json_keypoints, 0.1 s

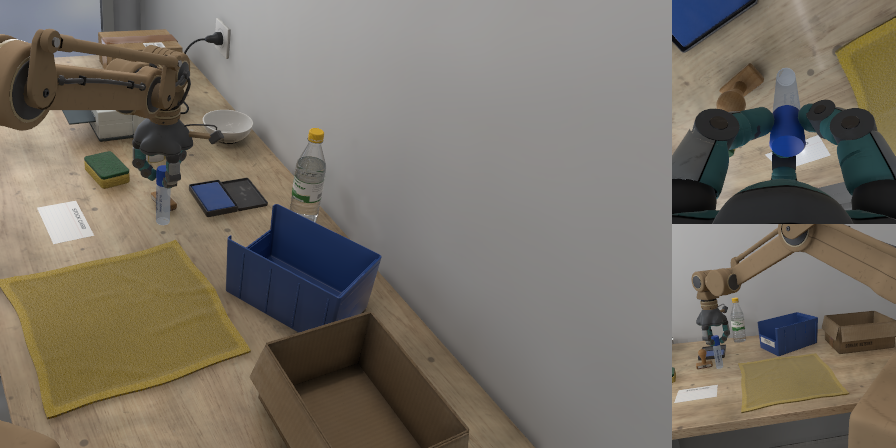R 765 -11 967, -1 0 -100, -98 21 1, 23, tips 0 -20 117, 21 12 119, -18 11 118. Camera -256 -509 1686, 81 11 -58, 25 -96 16
{"arm": {"points": [766.1, -10.7, 1087.1, 786.5, -15.5, 967.0, 744.1, -6.3, 967.3], "thumb": [0.0, -20.5, 117.1], "index": [21.4, 12.3, 119.1], "middle": [-18.3, 10.5, 118.1]}}

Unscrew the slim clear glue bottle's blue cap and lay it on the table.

{"arm": {"points": [765.0, -12.0, 1088.1, 793.8, -19.8, 968.2, 736.7, -3.6, 968.1], "thumb": [0.0, -30.6, 118.6], "index": [26.9, 15.4, 119.1], "middle": [-27.3, 16.1, 119.1]}}
